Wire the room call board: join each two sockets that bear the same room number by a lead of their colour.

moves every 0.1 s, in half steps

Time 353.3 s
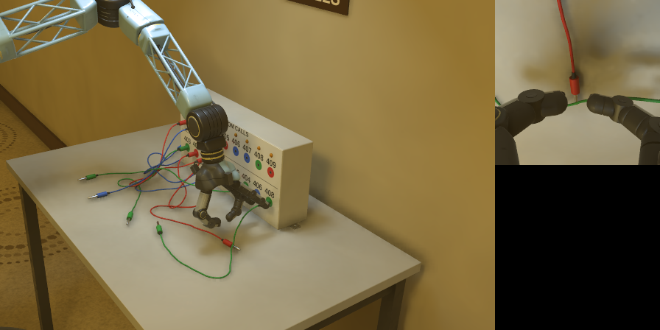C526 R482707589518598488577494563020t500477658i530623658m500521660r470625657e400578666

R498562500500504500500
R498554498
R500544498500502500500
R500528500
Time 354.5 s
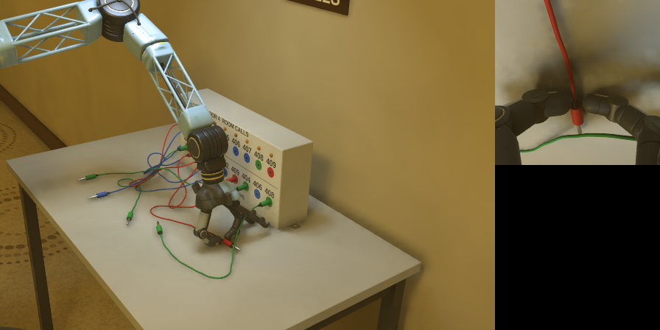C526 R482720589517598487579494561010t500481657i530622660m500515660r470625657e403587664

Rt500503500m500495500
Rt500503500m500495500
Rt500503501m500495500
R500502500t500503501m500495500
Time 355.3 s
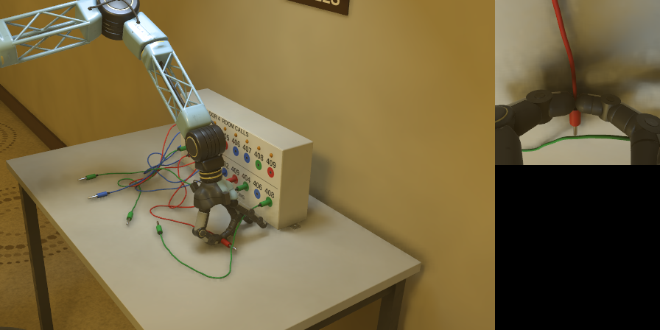C526 R480719589518598487579494561000t500485657i530620661m500508659r470621660e403586665

R461486499t500506497i500492506m500491495r500492506
R454484498t500503499i500492506m500495498r500492506
R454476496i500496503m500496498r500492506
R460460495i500497502r500492505
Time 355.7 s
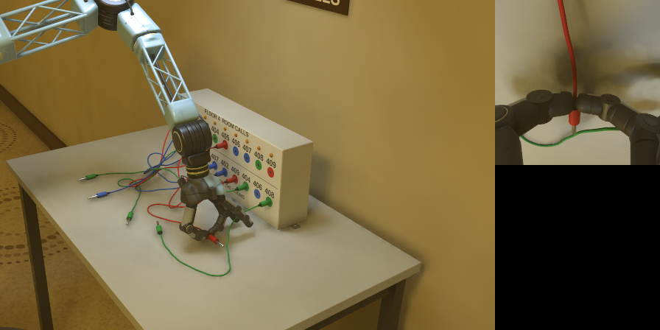C526 R471716588518598487579494562000t500485658i530612667m500508660r470612667e399580667

R470448495r500493504
R481452496i500499500
R489468496i500499500m500495498r500498501
R493486497t500503498i500497502m500494497r500497502
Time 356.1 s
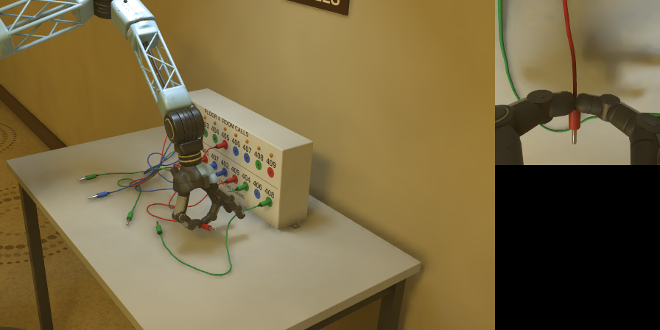C526 R468707587518598487579494561000t500485657i530610668m500507660r470606670e396572668

R498494498t500504498i500493504r500494503
Ri500492505r500493504
Ri500493504r500493504
Ri500494503r500495503
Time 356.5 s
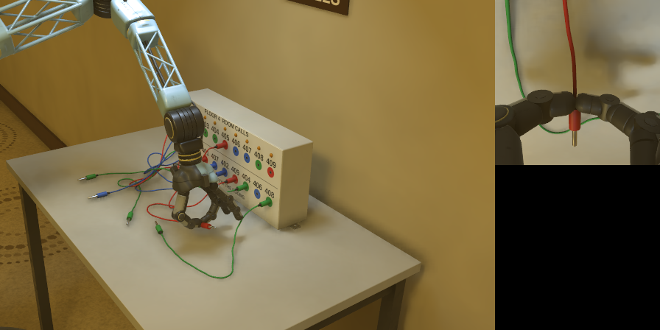C526 R467707587518598487579494561000t500486657i530603673m500507660r470599674e396571668

Ri500501499r500502499
Ri500509495r500509495
Ri500509495
Ri500509495r500509495
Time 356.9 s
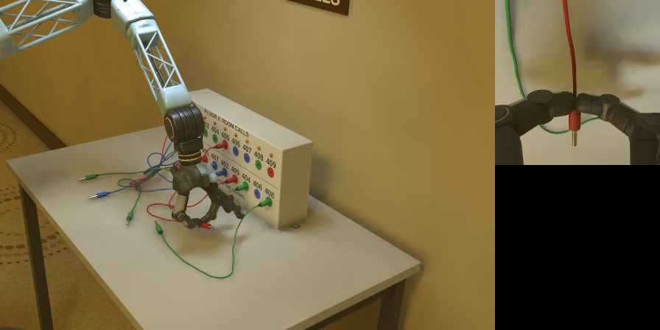C526 R467707587517598487579494561000t500486657i530608670m500507660r470605671e396571668

Ri500509494r500509495
Ri500508494r500509494
Ri500506495r500508494
Ri500505496r500508494
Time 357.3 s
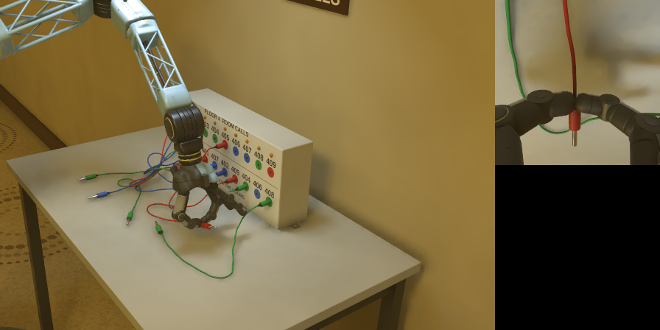C526 R467707587517598487579494561000t500486657i530617663m500507660r470615665e396571668

hold
hold
R502494502502496500500
R502486502502492500500
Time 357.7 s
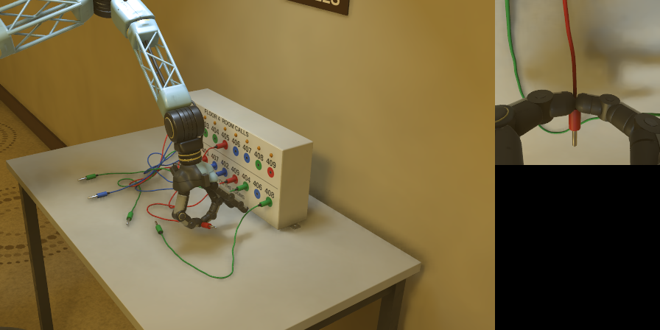C526 R468706587518598488578493563000t500486657i530620661m500507660r470620661e396571667

R504472501502486502500
R504462501503480503500
R511450502503470505500
R513444501505460505500
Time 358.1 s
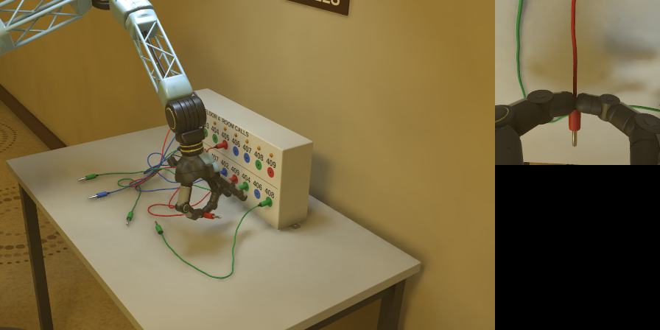C526 R469698588517598493566494575000t500486657i530620661m500507660r470620661e395565665

R515442505506452507500
R515444505506446509500
R517450504507444511500
R519456504505444511500
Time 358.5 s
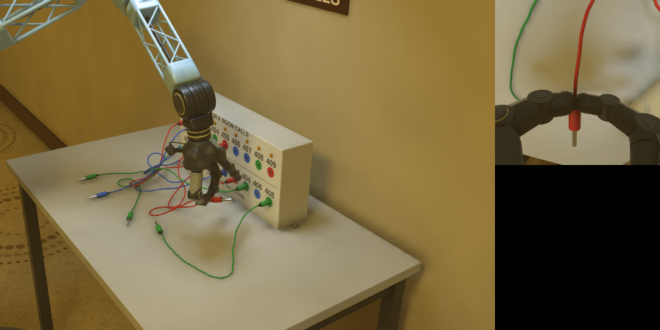C526 R472689589514599501539494592000t500486657i530620661m500507660r470620661e396556657

R519464504505444511500
R519466504502444510500
R519468504502444510500
R522470505500446510500
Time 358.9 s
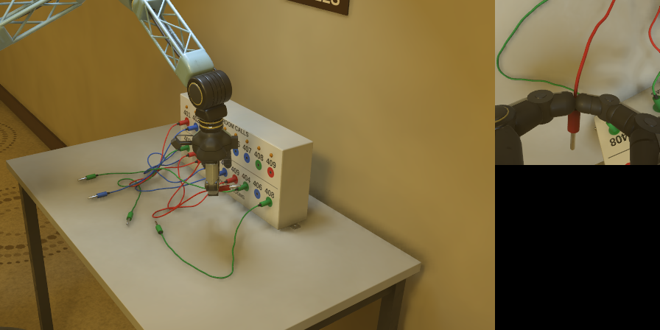C526 R475681590505600506501494600000t500486657i530620661m500507660r470620661e398553651

R525476509501446512500
R527482510498446511500
R529490512498446511500
R531498518498450509500
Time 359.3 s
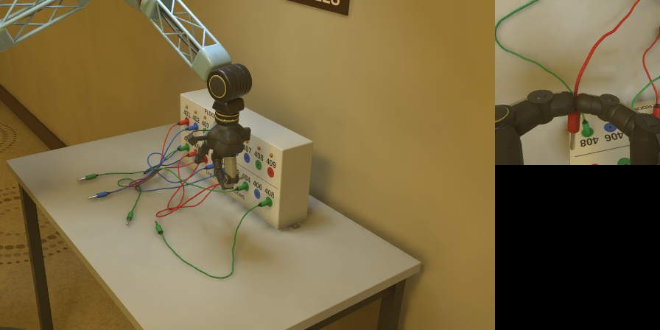C526 R481677592494600505460493591000t500486657i530620661m500507660r470620661e401554647

R531508520497460507500
R529514518497470505500
R520514514498482502500
R512508509498490500500
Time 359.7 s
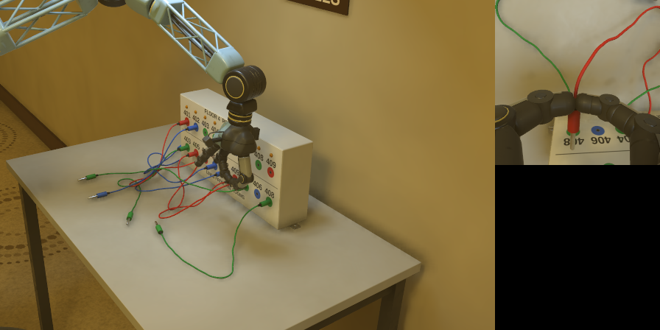C526 R486680595490600502443493582000t500486657i530620661m500507660r470620661e404559647

R505504503500496500500
R502502502500498500500
hold
hold
hold
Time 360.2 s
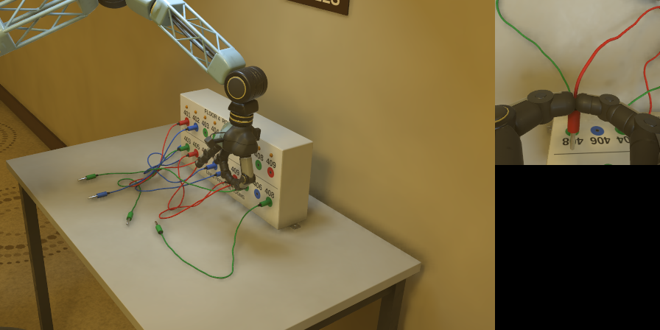C526 R487680596490600501442493581000t500486657i530620661m500507660r470620661e404560647

R503498503
R510498508498498502500
R521500518495498507500
R529500526492496510500
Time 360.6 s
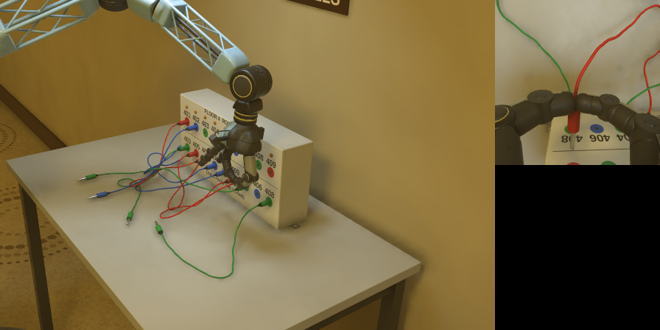C526 R489680598487599500442493581000t500486657i530620661m500507660r470620661e405562647

R536500531490496510500
R536500531492496510500
R533500525
R527500520498500502500
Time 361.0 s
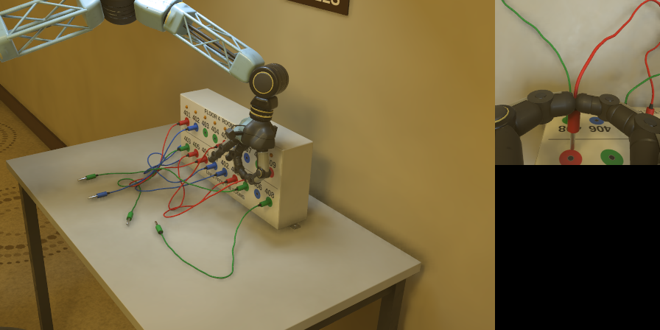C526 R496680603481598495440493580000t500486657i530620661m500507660r470620661e408571648

R520498514
R515498511
R512498508
R510500506
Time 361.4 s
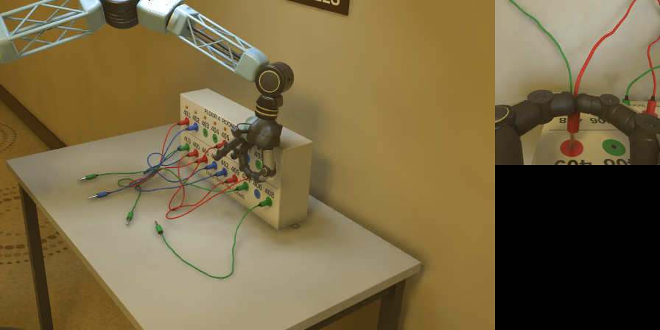C526 R499680606481598494441493580000t500486657i530620661m500507660r470620661e409574647

hold
hold
hold
hold
R500500500502500498500
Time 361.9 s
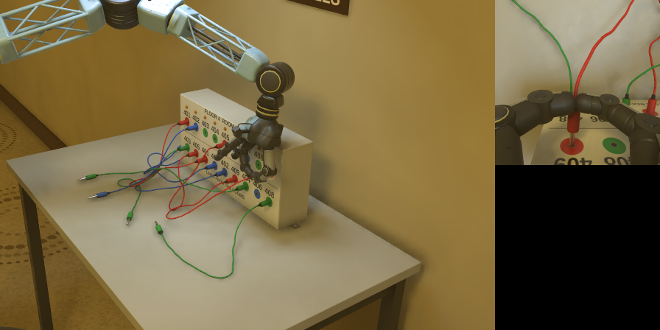C526 R499680606481598495441493580000t500486657i530620661m500507660r470620661e410574647

R500500500505500495500
R500500500509500488500
R500498500512502483500
R500498502517502478500
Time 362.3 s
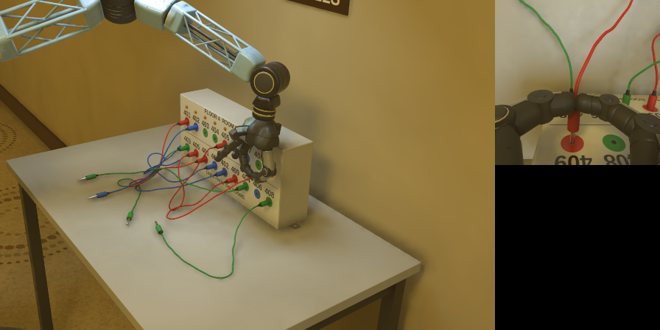C526 R500680606489599500440493580000t500486657i530620661m500507660r470620661e408569647

R502500502519502475500
R504500501515502478500i500505496r500504496
R507498505512502483500
R510500510508500490500r500505496
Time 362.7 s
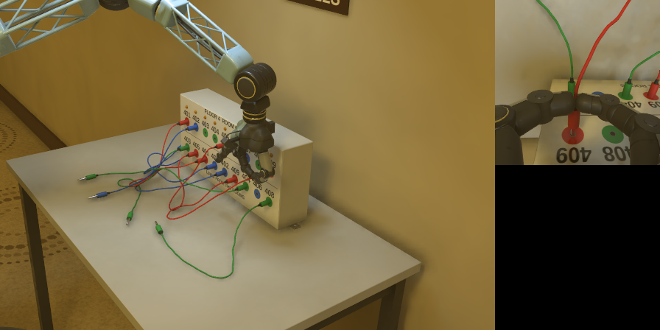C526 R500680607502600510441493580000t500486658i530622660m500507660r470621660e405561645

R515500513506500492500i500503497r500504496
R518502514505500495500
R520500516505500493500r500501499
R521500518505500493500
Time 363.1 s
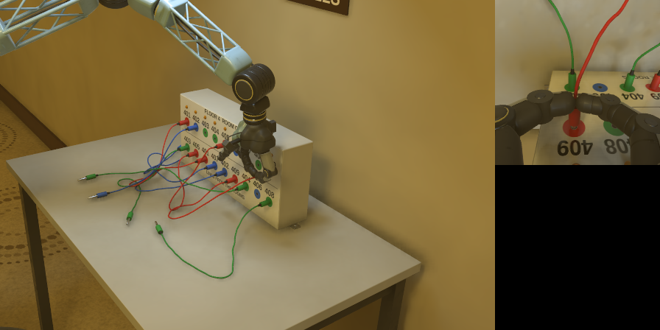C526 R503680608507599514441493580000t500486658i530625656m500508660r470626656e406560643

R521500520505500495500
R521500518503500495500
R518500516503498495500
R519500518m500495498
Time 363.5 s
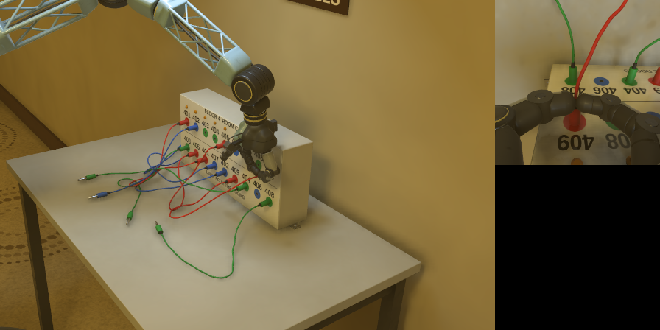C526 R505680609511598516441493580000t500486657i530626656m500508660r470626655e406560643

hold
hold
R506498509
R498498500
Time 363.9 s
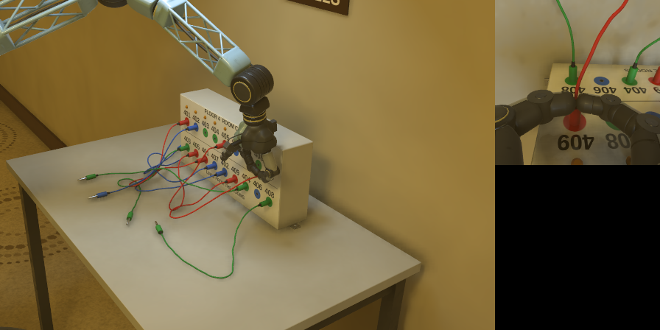C526 R505680609511598517441493580000t500486658i530626656m500508660r470626655e406559643

R495498497t500502499
R497500497500500500500
hold
hold
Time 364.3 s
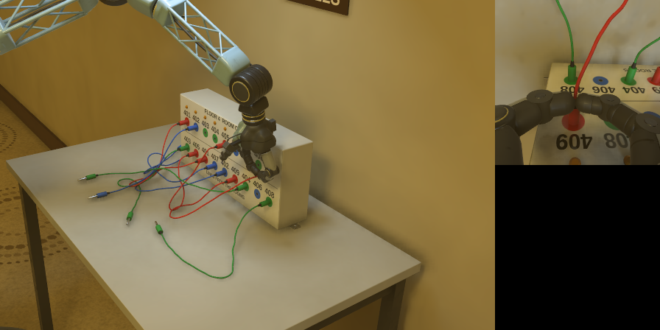C526 R505680610512598517440493580000t500485658i530626656m500508660r470626655e405558643

R499500496t500500499i500499501m500506500r500498502
Rt500496500m500511500
Rt500491500m500516499r500499501
R500500502t500492500m500511500
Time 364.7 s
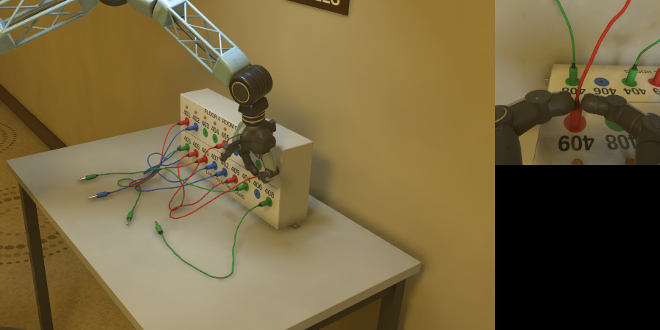C526 R504680609511598517440493580011t500482658i530625656m500517660r470625657e405558642

R499500504t500495500m500504500
hold
R498494498
R497484495
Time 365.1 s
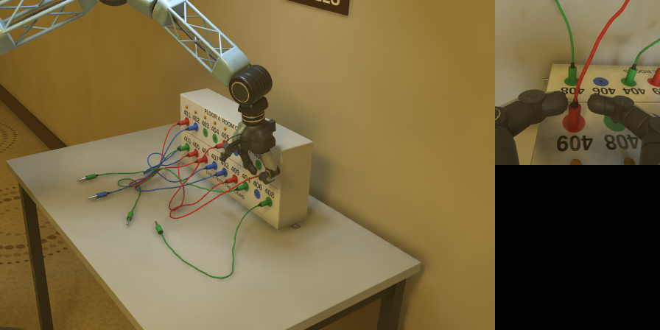C526 R504680609511598517440493580020t500477658i530625657m500521660r470625657e405558643

R488470492500502500500
R479456488500504500500
R466456487500512500500
R456470488500524500500
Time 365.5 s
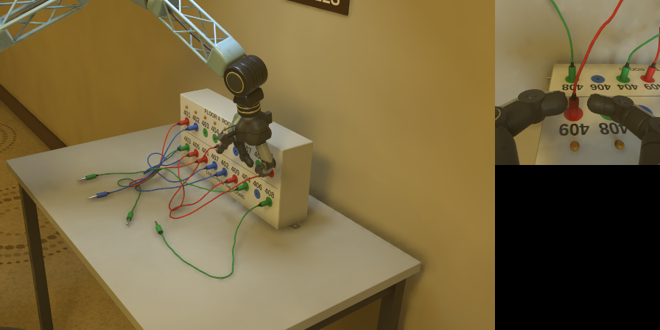C526 R501673607513598517443493582020t500477658i530625657m500521660r470625657e401552643

R440488491500536500500
R429496496500546500500
R420498502500554498500
R415500507500558498500
